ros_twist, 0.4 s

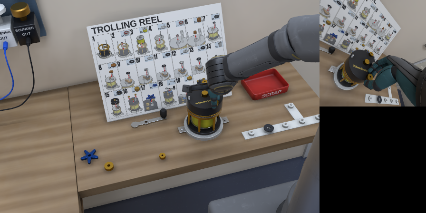R 447 76 963, 0 1 -100, 91 -41 0, 22, tips 13 22 104, 20 57 105, 6 57 106. Base. Camera -220 349 1658, 70 -13 -70, -23 -97 -6

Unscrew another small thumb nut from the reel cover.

twist: {linear: {x: 0.003, y: -0.003, z: -0.001}, angular: {x: 0.01, y: -0.01, z: -2.09}}
gripper: {position: 0.018}
thumb: {thumb_x: -0.002, thumb_y: 0.007, thumb_z: 0.000}
index: {index_x: 0.000, index_y: -0.010, index_z: 0.000}
middle: {middle_x: 0.000, middle_y: -0.010, middle_z: 0.000}
cmd_vel: {linear: {x: 0.000, y: 0.000}, angular: {z: 0.000}}
